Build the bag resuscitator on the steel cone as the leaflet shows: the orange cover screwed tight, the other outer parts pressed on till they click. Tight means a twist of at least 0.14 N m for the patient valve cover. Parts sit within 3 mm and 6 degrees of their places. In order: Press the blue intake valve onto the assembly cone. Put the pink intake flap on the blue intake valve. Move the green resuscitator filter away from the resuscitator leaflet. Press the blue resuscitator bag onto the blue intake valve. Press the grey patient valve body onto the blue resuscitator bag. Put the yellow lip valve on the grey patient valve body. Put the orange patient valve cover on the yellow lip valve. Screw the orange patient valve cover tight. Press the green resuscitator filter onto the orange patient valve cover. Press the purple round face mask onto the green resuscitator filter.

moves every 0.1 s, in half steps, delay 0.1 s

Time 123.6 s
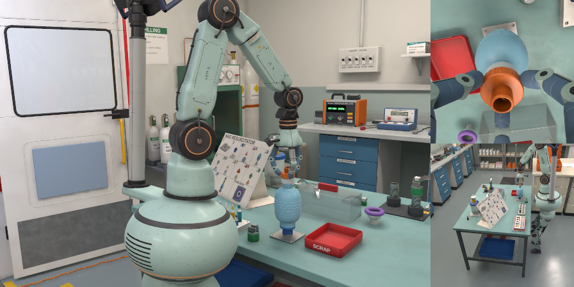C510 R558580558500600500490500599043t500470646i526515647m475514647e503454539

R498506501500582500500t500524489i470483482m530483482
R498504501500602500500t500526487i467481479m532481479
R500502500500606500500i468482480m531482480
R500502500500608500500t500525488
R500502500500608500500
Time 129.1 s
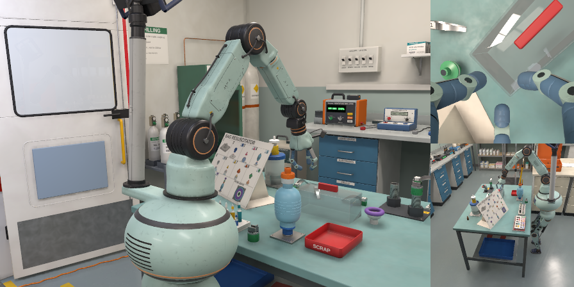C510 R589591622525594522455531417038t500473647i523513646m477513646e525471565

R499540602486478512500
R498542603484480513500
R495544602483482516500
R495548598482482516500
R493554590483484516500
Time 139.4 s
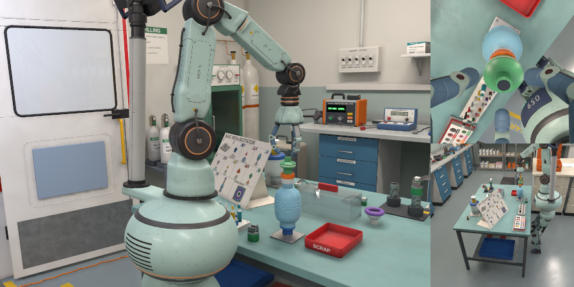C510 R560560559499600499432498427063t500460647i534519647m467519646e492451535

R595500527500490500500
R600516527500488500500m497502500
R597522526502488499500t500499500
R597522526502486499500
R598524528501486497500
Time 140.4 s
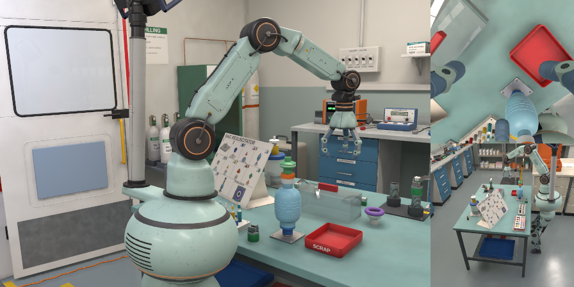C510 R611569573499600499452498412085t500449646i544525646m456525646e534470548

R575570522501482497500
R569576520502484499500
R566580517502484499500
R563586517501484497500
R558588517501486497500
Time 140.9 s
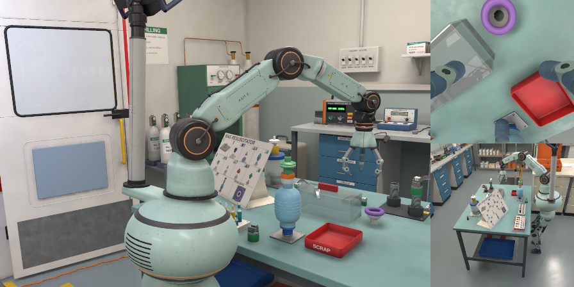C510 R630589579498600499467499406085t500449646i544525646m456525646e553491554

R553588515501488497500
R545590513501490497500
R538588512501490497500
R527574508
R514556504501496497500
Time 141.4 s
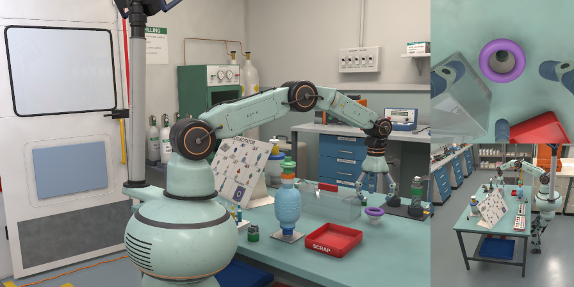C510 R643612582499600499476499403085t500449646i544525646m456525646e565517557

R505530502
hold
hold
hold
R499514498t500503500i496498500m504498500
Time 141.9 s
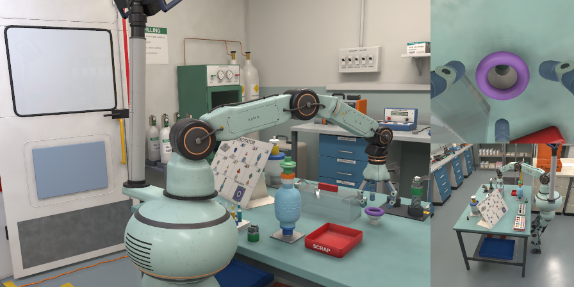C510 R644618583500600500477500403085t500449646i544525646m456525646e567524557

R499528498t500509499i489494499m511494499
R499534498t500505500i496498500m504497500
R500530500t500505500i496498500m504497500
R500518500t500504501i496498501m504498501
Ri496498500
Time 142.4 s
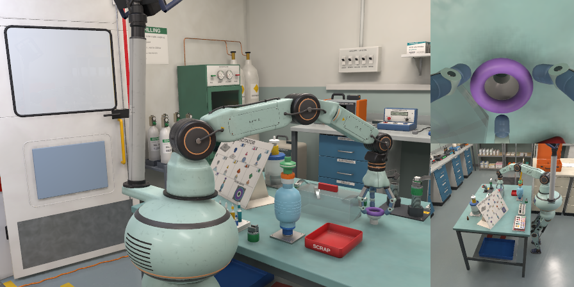C510 R644624582500600500477500403071t500456646i537522646m462521646e568527557

Rt500505500i496497500m504498500
Rt500501500i498499500m502499500
R500502500t500509498i488493497m511493497
Rt500516496i479488493m521488493
Rt500521494i474485490m526485490
hold
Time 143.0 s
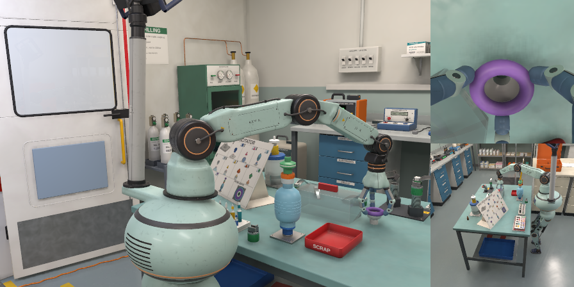C510 R644625582500600500477500403062t500460646i533519646m467519646e568528557

R498484496
R495452491
R487426475
R470420452
R459420438
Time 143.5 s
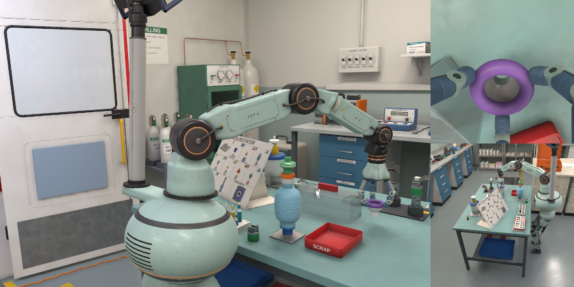C510 R642614579501600500477500403061t500461646i533519646m467519646e566519556

R448424435
R440426441
R434426447
R429424456
R428422461
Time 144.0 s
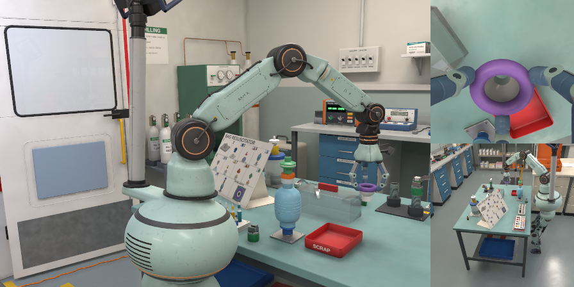C510 R626593563501600500477500403061t500461646i533519646m467519646e554489547

R425422469
R422422476
R420422481
R419422484
R417422489
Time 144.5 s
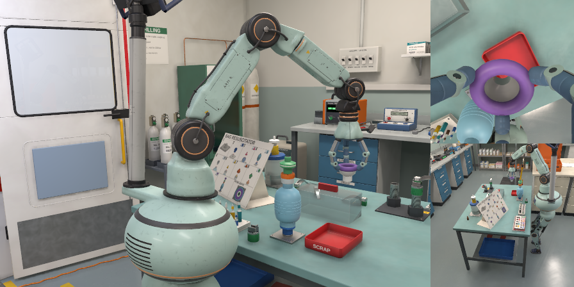C510 R605573555501600500477500403061t500461646i533519646m467519646e534468542

R418422495
R417424501
R416424503
R416426508
R416428512
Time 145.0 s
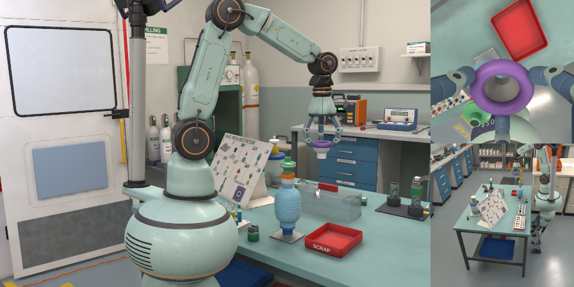C510 R583552554501600500477500403061t500461646i533519646m467519646e507455537

R415432515
R412438517
R421464517
R444498514501500502500
R469514510
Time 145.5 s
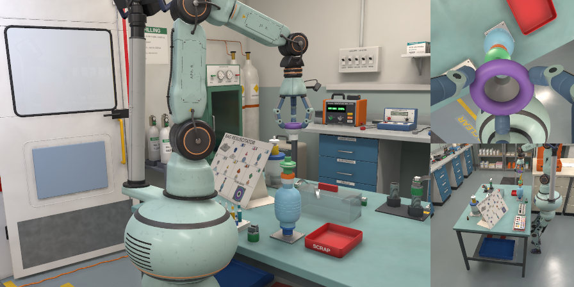C510 R561539558501600500477500403061t500461646i533519646m467519646e483450532

R489510506
hold
R500500500
hold
R499514498i475487490m523485490
R501538497
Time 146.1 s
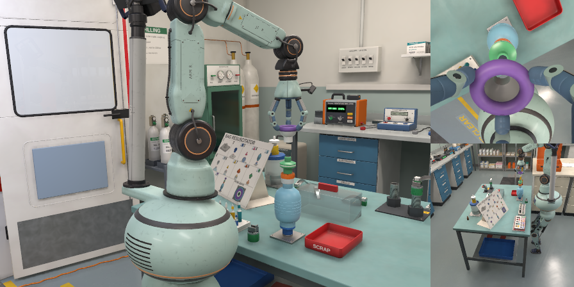C510 R558541558501600500477500403061t500461646i533519646m467519646e481450531

R501548497
R499542498
R497534499
R500524500
R500518500
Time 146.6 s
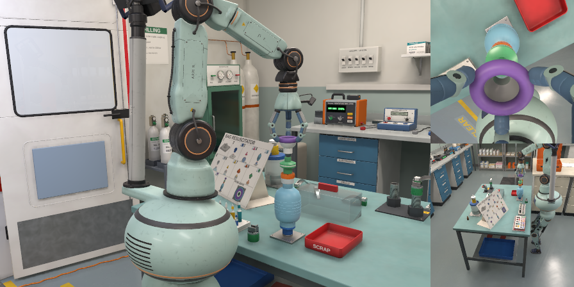C510 R558551558500600500477500403061t500461646i533519646m467518646e484450532

R500516500
R500512500
R500506500
hold
hold
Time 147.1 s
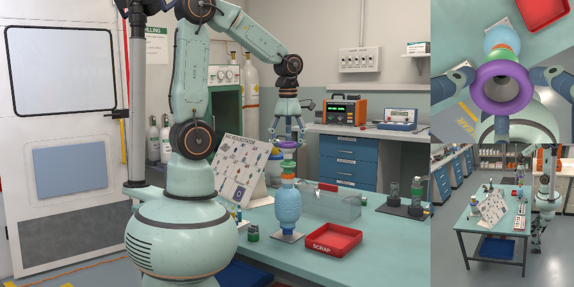C510 R558555558500600500477500403061t500461646i533519646m467518646e486450533

R500508500
R500518500
R500520500
R500520500
R500522500
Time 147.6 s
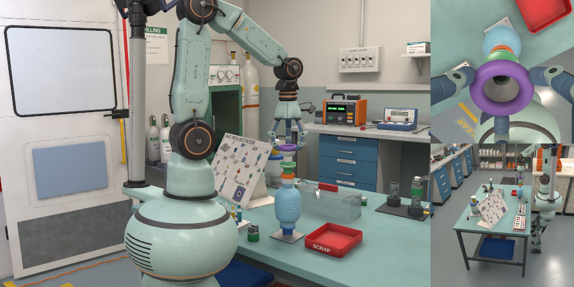C510 R558557558501600500477500403061t500461646i533519646m467518646e487451533

R500526500i476486491m525487491
R500526500
hold
R499524498
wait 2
R500514500
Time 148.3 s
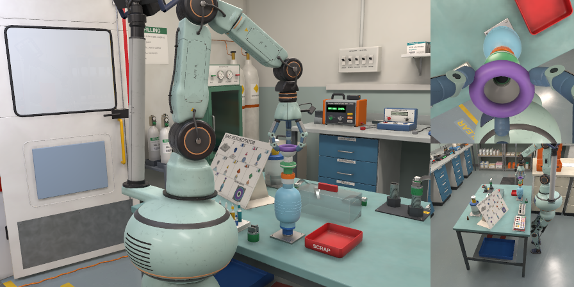C510 R558558558501600501477501403061t500461646i533519645m467519645e488451533

R500506500
R500500500
R500496500
hold
hold
R500500500t500515496i482489494m519489494
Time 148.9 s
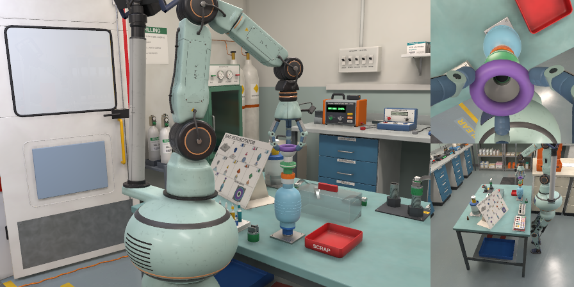C510 R558557558501600500477500403061t500461646i533519646m467519646e487451533

Rt500505499i494496499m506496499
R500502500t500499500i501500500m499500500
Rt500497500i503501500m498501500
Rt500495500i504502500m496502500
Rt500489500i510506500m490506500
Rm489507500
Rt500494500i507504500m493504500
Rm498501500
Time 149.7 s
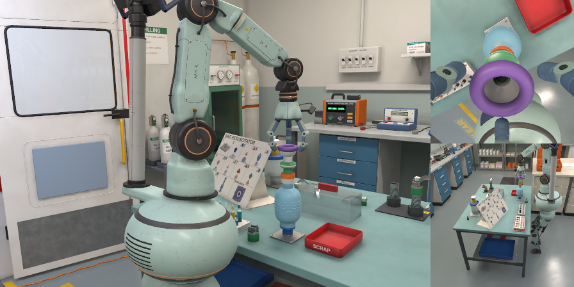C510 R558558558501600500477500403085t500449646i543525646m456525646e488451533

Ri501500500
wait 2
R500472500501500497500
R500446500502500495500
R497440499506500486500
R496448497511500474500
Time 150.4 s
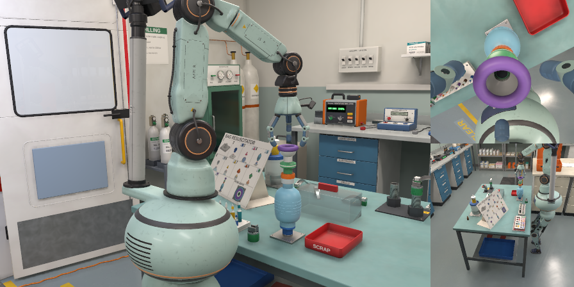C510 R558552558503600501477501403087t500449646i544526646m456525646e484450532

R496458497513500468500
R496464497513500468500
R497468499511500469500
R497470499511500469500
R497470499513500468500
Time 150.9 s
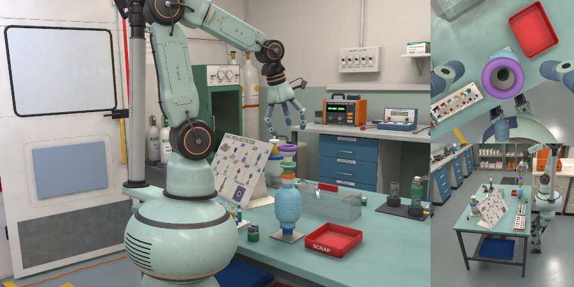C510 R558540558529595512480518404087t500449646i544526646m456525646e463452524

R496470497513500468500
R496468497513500468500
R497466499513500468500
R497460499511500469500
R497458499510500472500
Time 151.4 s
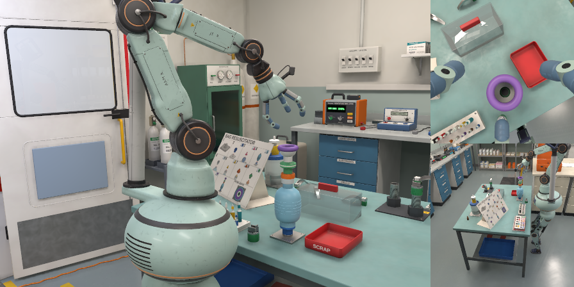C510 R558531558555580523488534407087t500449646i544526646m456525646e444458519

R498472501507500483500
R500490500
hold
hold
hold
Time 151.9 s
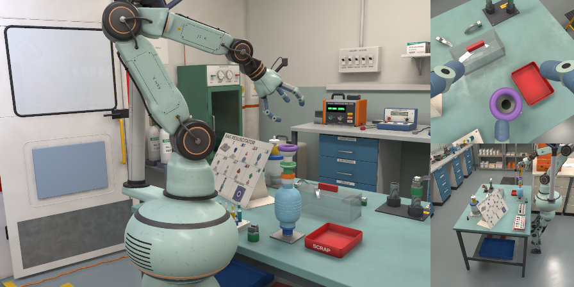C510 R558525558565571526493540409087t500449646i544526646m456525646e436462516

hold
hold
hold
hold
hold
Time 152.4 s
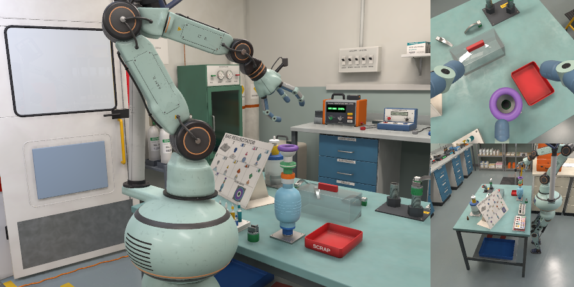C510 R558525558565571526493540409087t500449646i544526646m456525646e436462516

hold
hold
hold
hold
hold
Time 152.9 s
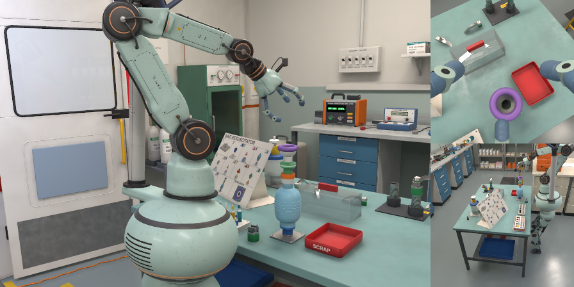C510 R558525558565571526493540409087t500449646i544526646m456525646e436462516

done
